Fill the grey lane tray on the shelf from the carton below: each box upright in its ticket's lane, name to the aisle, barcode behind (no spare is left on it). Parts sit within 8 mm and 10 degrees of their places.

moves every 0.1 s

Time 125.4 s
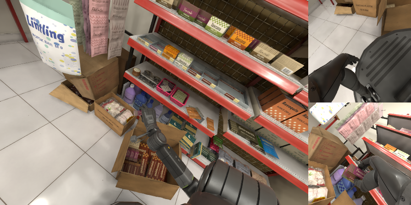C544 R528639352490573568470433568023t516529624i524567625m508567624r490543556l478542551e595622247 L484690193534593484544469416096t515512623i521394624m504394625r487393622l472396602e503604115 E452529

R482444543505522506500e444527542
R483444543502521507500
R484444543501520507500
R486443543499519507500
R487441542498518507500
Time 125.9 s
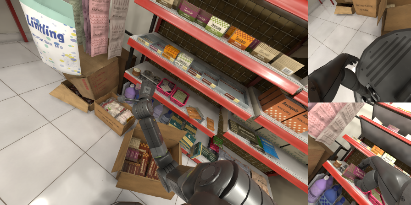C544 R520610375507570571505429570023t516529624i524567625m508567624r490543556l478542551e563630272 L484690193534593484544469416096t515512623i521394624m504394625r487393622l472396602e503604115 E452529

R487440541497517507500e436479562
R488439542496516507500e439467563
R490438542495514508500e444456560
R492437542494513508500
R495437541493512508500
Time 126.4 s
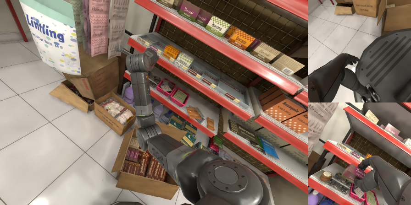C544 R514577399516579559535440572023t516529624i524567625m508567624r490543556l478542551e533612302 L484690193534593484544469416096t515512623i521394624m504394625r487393622l472396602e504603115 E452529

R498439542493511508500
R502447539494508506500
R505456534496506505500
R507471525498504503500
R507483516
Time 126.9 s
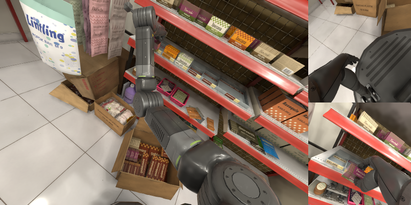C544 R516557415515586549549451572023t516529624i524567625m508567624r490543556l478542551e521581320 L484690193534593484544469416096t515512623i521394624m504394625r487393622l472396602e504603115 E452529

R504493508501501500500
hold
hold
hold
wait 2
R500498498
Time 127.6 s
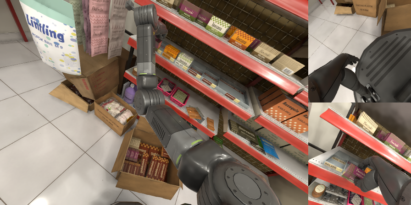C544 R517556417516585549550450571023t516529624i524567625m508567624r490543556l478542551e521579321 L484690193534593484544469416096t515512623i521394624m504394625r487393622l472396602e504603115 E452529

hold
hold
hold
R507498507500499500500
R513499515499498499500
R516500520499498499500
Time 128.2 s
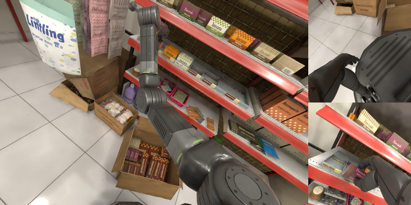C544 R520556421516586549548450572023t516529624i524567625m508567624r490543556l478542551e523577322 L484690193534593484544469416096t515512623i521394624m504394625r487393622l472396602e504603115 E452529

R514500521
R513499521
R513499520
R511499517
R509499514
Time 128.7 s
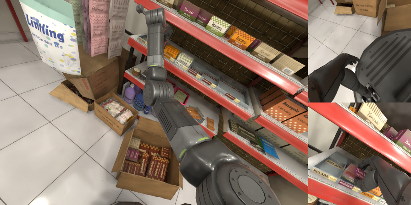C544 R526557431516586548548450573023t516529624i524567625m508567624r490543556l478542551e527570325 L484690193534593484544469416096t515512623i521394624m504394625r487393622l472396602e503603115 E452529

R506502510500500501500
R505506507499500501500t507540481m497482493
R507505505
R509502503
R508502505499500497500
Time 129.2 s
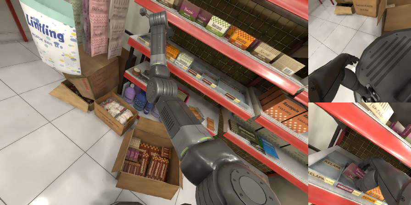C544 R530560435515587547548452573023t520529624i524567625m505565624r490543556l478542551e529568327 L484690193534593484544469416096t515512623i521394624m504394625r487393622l472396602e503603114 E452529

R504505507498500495500t503540480i497478492m500485494
R500504506499500494500
R498502502502500495500
R497501499504500495500
R497502499504500494500t502540480
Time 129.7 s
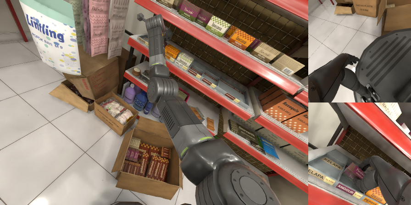C544 R530562438523585548544447573023t519529624i522567625m505565624r490543556l478542551e530567327 L484690193534593484544469416096t515512623i521394624m504394625r487393622l472396602e503603115 E452529

R498502501
R500503502501500498500t500531488i499483495m500488496
Rt500511497i500494499m500496499
Rt501500500i500501500m500500499
R500500499t501499500m500501500
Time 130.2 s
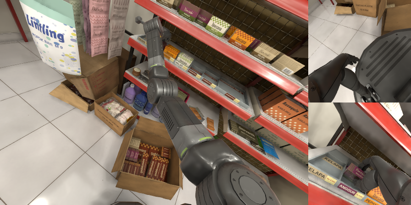C544 R530564439526583550541444572025t518527624i523569626m505567625r490543556l478542551e530568327 L484690193534593484544469416096t515512623i521394624m504394625r487393622l472396602e503603115 E452529

Rt501499500i500501500
R501500501501500500500
R502500503502500499500t501498500i500503500m500503500
R503500504t500497499
R503500503502500499500t500496499i499504499m500504499
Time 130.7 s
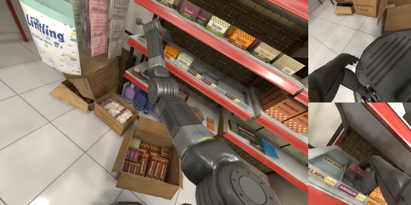C544 R531565441527582551541442571032t519524624i523572625m505570625r490543556l478542551e530567327 L484690193534593484544469416096t515512623i521394624m504394625r487393622l472396602e503603114 E452529

R502498501503500499500t498495500i500503500m500503500r500500503l500499501
R501497500503500498500t497495501i501504500m501504501r500499504l500498505
R500496499503500498500t497496501i501504500m501504501r500496505l500498504
R500495499504500498500t497496500i501505500m501504500r500498506
R500496499504500498500t498496500i501505500m500504500r500500504l501499503
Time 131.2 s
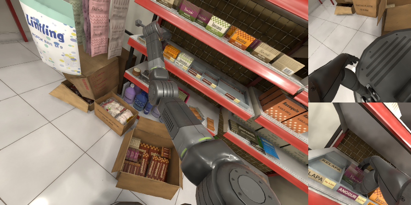C544 R531564441530578556539437567045t516517624i523579625m506576625r490540563l478539555e531569327 L484690193534593484544469416096t515512623i521394624m504394625r487393622l472396602e503603115 E452529

R501496500504500498500t499497500i501503500m500503500r500501503l501499503
R501496500504500498500t499496500i500504500m500504500r500500502
R501495499504500498500t500497500l500500502
R500496499503500498500t500495500i500504500m500505500r500499501
R500496498503500498500i500501500
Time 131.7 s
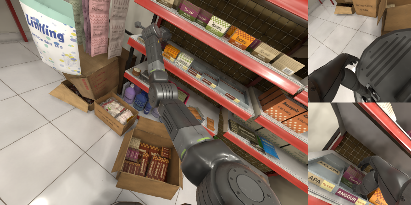C544 R532563442532573560537432563055t515513624i524584625m506581625r490540565l479539559e532571327 L484690193534593484544469416096t515512623i521394624m504394625r487393622l472396602e503603115 E452529

R497493493
R493489486
R487487476
R484491470
R486494474
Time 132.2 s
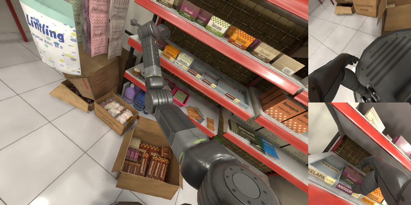C544 R527559434533572561536430562059t515510624i524584625m506584625r490540566l478539559e530579324 L484690193534593484544469416096t515512623i521394624m504394625r487393622l472396602e503603115 E452529

R490496482
R496496491
R498498496
hold
hold
R498498494499498499500
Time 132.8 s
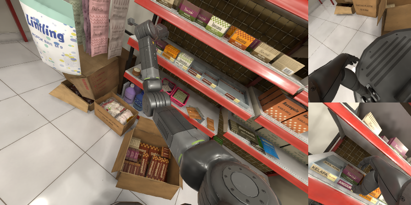C544 R524558429533572561536431562059t515510624i524584625m506584625r490540566l478539559e529581323 L484690193534593484544469416096t515512623i521394624m504394625r487393622l472396602e504603115 E452529

R496499488498495499500
R495504480496491498500
R496509472493488497500
R500519462489485496500
R504528455486482495500e522536483
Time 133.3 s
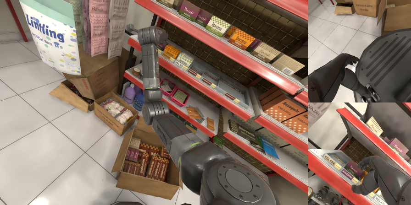C544 R522563418526577559522436574059t515510624i524584625m506584625r490540566l478539559e533593318 L484690193534593484544469416096t515512623i521394624m504394625r487393622l472396602e504603115 E452529

R509538452484481495500e528537481
R513543452483481495500
R515547454483481495500
R516548456484482495500
R518549457485483495500
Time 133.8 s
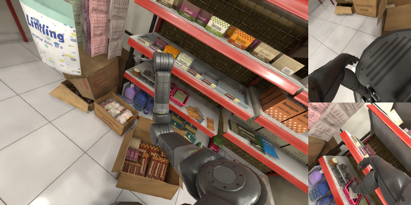C544 R528586394516589543488459590059t515510624i524584625m506584625r490540566l478539559e548611306 L484690193534593484544469416096t515512623i521394624m504394625r487393622l472396602e503603115 E452529

R518551458486483495500
R518551459487482496500
R518552460488483496500
R519553460489483497500
R519554460490483497500t500502500i500498500m500498500
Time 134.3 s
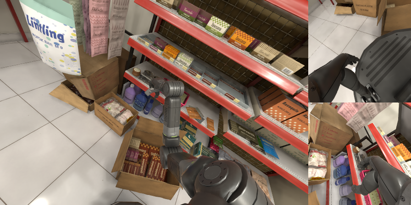C544 R537614373513595528457480588059t515510624i524584625m506584625r490540566l478539559e565624286 L484690193534593484544469416096t515512623i521394624m504394625r487393622l472396602e503604115 E452529

R518553460491483498500t500506500
R517553460492484498500t500501500e526510450
R517553460493484498500e523507449
R516553460494484499500e522502450
R516553460495484500500t500499500e523498451
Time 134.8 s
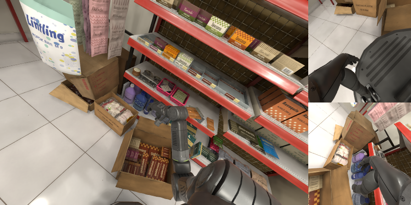C544 R546642352509598518432493573055t515512624i524582625m506582625r490540566l478539559e578629260 L484690193534593484544469416096t515512623i521394624m504394625r487393622l472396602e503603115 E452529

R516554460495484500500e521494453
R515553461496485500500e525489459
R515554461496485500500e532483466
R515555460496485501500
R514554462497485501500
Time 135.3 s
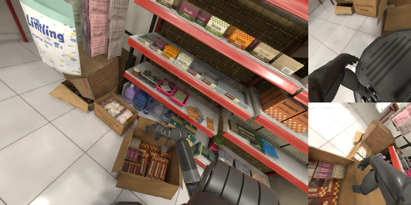C544 R554670331505599513415497552055t515512624i524582625m506582625r490540566l478539559e592623240 L484690193534593484544469415096t515512623i521394624m504394625r487393622l472396602e503604115 E452529

R513555463497485501500
R513557463497485501500e505495490
R512557466497485501500e500499498
R511558469496485500500e497503505
R508552477496487499500
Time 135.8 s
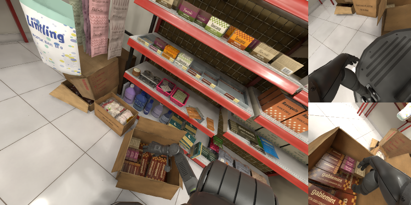C544 R560700313500600508404498528055t515512624i524582625m506582625r490540566l478539559e594621237 L484690193534593484544469416096t515512623i521394624m504394625r487393622l472396602e503604115 E452529

R506545484497489499500
R503531492498492499500
R501520496498495499500
R500508499
hold
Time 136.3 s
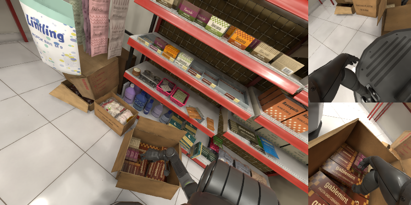C544 R562716308501600503401500516055t515512624i524582625m506582625r490540566l478539559e592623244 L484690193534593484544469415096t515512623i521394624m504394625r487393622l472396602e503603115 E452529

R500499500
hold
R500500500
R500503500
R499507500
R499514500
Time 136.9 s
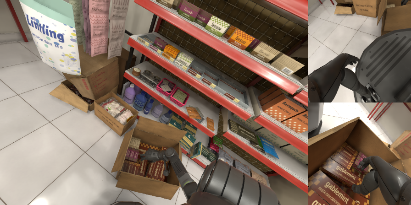C544 R562717308501600503401500516055t515512624i524582625m506582625r490540566l478539559e591624244 L484690193534593484544469415096t515512623i521394624m504394625r487393622l472396602e503603115 E452529

R500521500
R500523501499500500500
R500521501
R500519501
R500517500
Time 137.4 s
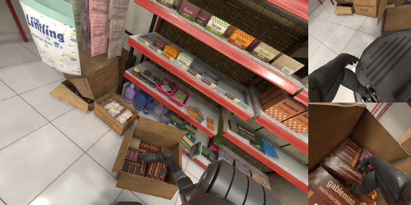C544 R562729308501600502401500516055t515512624i524582625m506582625r490540566l478539559e585627252 L484690193534593484544469415096t515512623i521394624m504394625r487393622l472396602e503603115 E452529

R500513500
R500508500
R500504500
R500503500500501500500
hold
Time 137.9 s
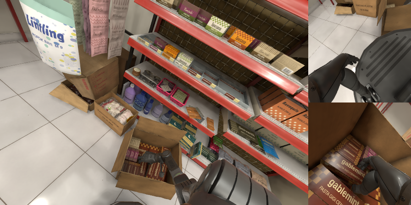C544 R562733308501600502401500516055t515512624i524582625m506582625r490540566l478539559e582628256 L484690193534593484544469415096t515512623i521394624m504394625r487393622l472396602e503603115 E452529

hold
hold
Rm500499500
Rt501511499i500495500m500495499r500500499
Rt500502500i500498500m500498500r500500501
Rt500508500i500496500m500496500r500501500
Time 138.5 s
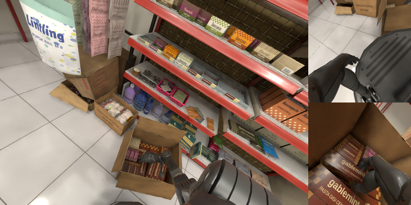C544 R562733308501600502401500517047t516517624i524579625m506579625r490540566l478539559e582628256 L484690193534593484544469416096t515512623i521394624m504394625r487393622l472396602e503603115 E452529

Rt501520496i499489498m500489498r500501498l501501498
Rt500504500i500497500m500498500r499500500l501500500
R499499500t501512498i500494500m500494499r500500498l500501499
Rt502522494i499489498m500490497r500500497l500500498
R498499500t503535488i498482496m500483495r500500497
Rt504538485i498481495m499482493r500500497l501501498
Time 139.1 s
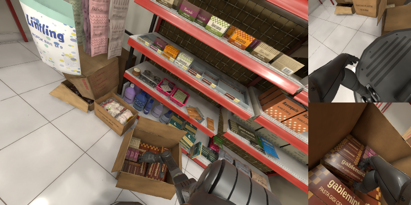C544 R562733308501600502401500517039t515522624i523575625m506576625r490540562l479539556e582628256 L484690193534593484544469416096t515512623i521394624m504394625r487393622l472396602e503603115 E452529

Rt504540484i498478495m499479493r500500497l501501498
Rt504540484i498477494m499478493l501501498
R501497501r500500497l500500498
R502494503r500501497l500500498
R502488503
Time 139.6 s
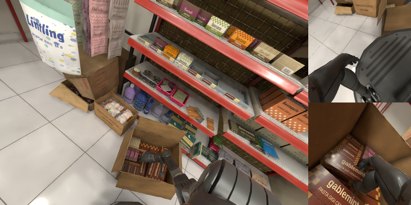C544 R562733309501600502401500517038t515522624i523575625m506575625r490541559l479540553e582628255 L484690193534593484544469416096t515512623i521394624m504394625r487393622l472396602e503603115 E452529

R501481502t504541483r500501498l500501498
R501476500
R500473500
R500476499m500480493r499501499l500501499
R500482499
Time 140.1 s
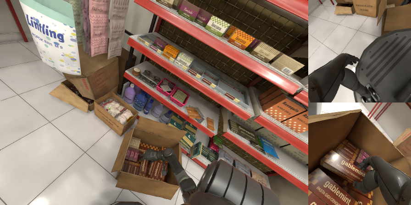C544 R562722309501600503401500517038t515522624i523575625m506575625r490542557l478541551e589625248 L484690193534593484544469415096t515512623i521394624m504394625r487393622l472396602e503603115 E452529

R500489500
hold
hold
Rt504540484i498479495r500501500
hold
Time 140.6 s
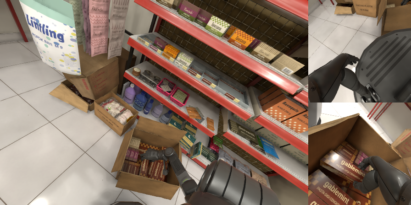C544 R562719309501600503401500517038t515522624i523575625m507575625r490542556l478542551e590625247 L484690193534593484544469416096t515512623i521394624m504394625r487393622l472396602e503603115 E452529

hold
hold
R501499501
Rt504539485
R500499501
hold
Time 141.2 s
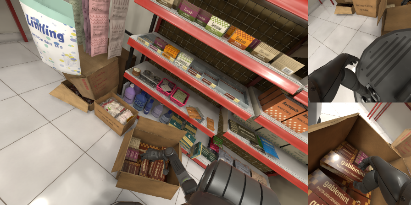C544 R562720310501600503401500517038t515522624i523575625m507575625r490543556l478542551e590625247 L484690193534593484544469415096t515512623i521394624m504394625r487393622l472396602e503603115 E452529

Rt504538485i498480495m499481494
R500498500
R501492501
R503484503500502501500
R508472507500506501500
R513461512500510501500
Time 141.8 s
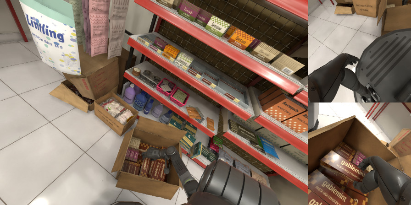C544 R564714311500600503402499521038t515522624i523575625m506575625r490543556l478542551e593623245 L484690193534593484544469416096t515512623i521394624m504394625r487393622l472396602e503603115 E452529

R520449517501514501500e517487484
R525442520501518502500
R529439520502520502500
R530440519502521502500
R531438517503522503500
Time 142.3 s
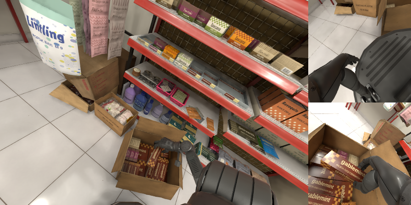C544 R576686321498600506413496550038t515522624i523575625m506575625r490543556l478542551e602615236 L484690193534593484544469416096t515512623i521394624m504394625r487393622l472396602e503604115 E452529

R531438515504523503500e509488480
R531439513505523502500e505490480
R532439511505523502500
R533437509506523502500
R533437507506523503500
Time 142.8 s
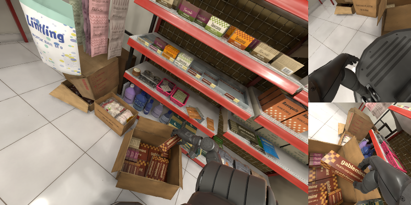C544 R593654328498599515441487580038t515522624i523575625m506575625r490543556l478542551e606609227 L484690193534593484544469416096t515512623i521394624m504394625r487393622l472396602e503604115 E452529

R532438506507523503500e501493488
R531437505508523502500e500495491
R530438504508522502500e502495494
R530437503508522503500e506494499
R530436504508521503500e508494504
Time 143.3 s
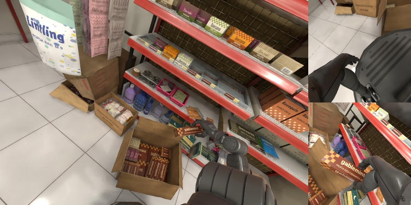C544 R610622332502596529478472594038t515522624i523575625m506575625r490543556l478542551e608605223 L484690193534593484544470416096t515512623i521394624m504394625r487393622l472396602e503604115 E452529

R529437504508520503500
R529435505508520503500
R528435505508520503500
R527434508508519503500
R526436510508518503500
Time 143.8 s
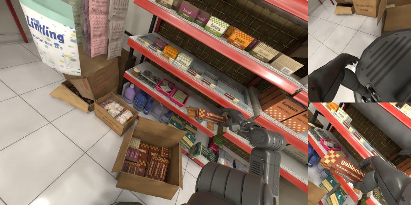C544 R625589335509591540513459590038t515522624i523575625m506575625r490543556l478542551e616599230 L484690193534593484544469416096t515512623i521394624m504394625r487393622l472396602e503604115 E452529

R526436513508518503500e522481535
R525440516508517503500e521478537
R523446519507515503500
R519457520505513503500
R513472517504510502500
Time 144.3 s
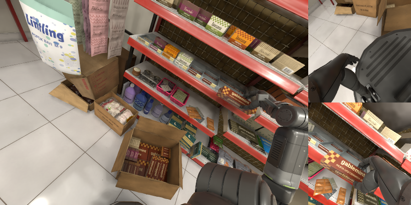C544 R639560343516587547540451577038t515522624i523575625m506575625r490543556l478542551e626586247 L484690193534593484544470415096t515512623i521394624m504394625r487393622l472396602e503603115 E452529

R508484513502506501500
R504492506501503500500
hold
hold
R499499500
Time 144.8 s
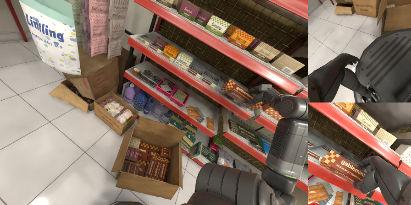C544 R641556346518586548545450574038t515522624i523575625m506575625r490543556l478542551e627584251 L484690193534593484544469415096t515512623i521394624m504394625r487393622l472396602e503603115 E452529

R500499502501500500500
R504499508
R507499515
R510500520
R511501521
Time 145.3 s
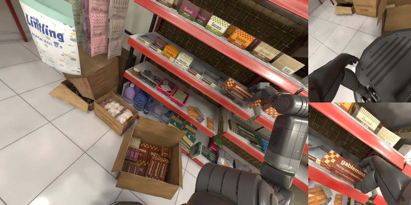C544 R644557352517586548545449574038t515522624i523575625m506575625r490543556l478542551e628583255 L484690193534593484544469415096t515512623i521394624m504394625r487393622l472396602e503603115 E452529

R512500521
R512499521
R510499519
R508499515500500500500
R507503513496500503500
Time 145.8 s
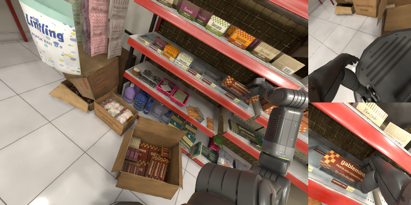C544 R650558362517586548545450574038t515522624i523575625m506575625r490543556l478542551e628580262 L484690193534593484544469415096t515512623i521394624m504394625r487393622l472396602e503603115 E452529

R507506512492500505500
R507504508493500504500
R508501505
R507502505499500500500
R505505508498500498500
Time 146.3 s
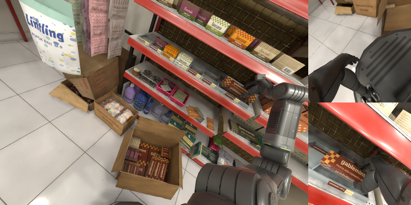C544 R654561367513591540547459578038t515522624i523575625m506575625r490543556l478542551e628575267 L484690193534593484544469415096t515512623i521394624m504394625r487393622l472396602e503603115 E452529

R503505512500500496500
R503503513502500496500
R503503511503500497500
R502504508502500498500t503530491i499485497m499485496
R501502504t501510498i500495499m500495499
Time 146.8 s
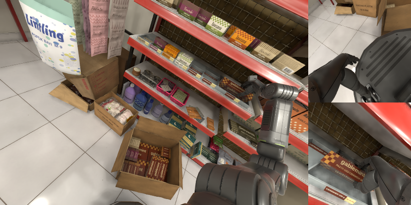C544 R656564372518589541545455578038t515522624i523575625m506575625r490543556l478542551e628575269 L484690193534593484544469415096t515512623i521394624m504394625r487393622l472396602e503603115 E452529

Rt500499500i500501500m500501500
Rt500499500i500501500
Rt500499500i500502500m500502500
R499500500t500499500i500502500
Rt500496500i500504500m500504500
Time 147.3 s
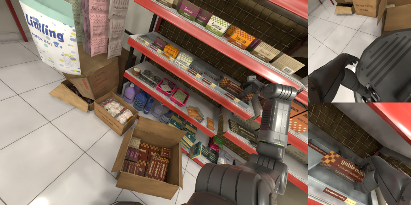C544 R657564373518589541545455578044t515519624i524578626m506578625r490543556l478542551e628575270 L484690193534593484544469415096t515512623i521394624m504394625r487393622l472396602e503603115 E452529

R499499500501500499500t500494500i500504500m500505500r500500503l500500503
R499499500502500498500i500504500m500506500r500499504l501498505
R499497499504500498500r500496505l501497506
R499493498504500498500t500498500i500503500r500498505l500499503
R499490498504500498500r500500504l500500502
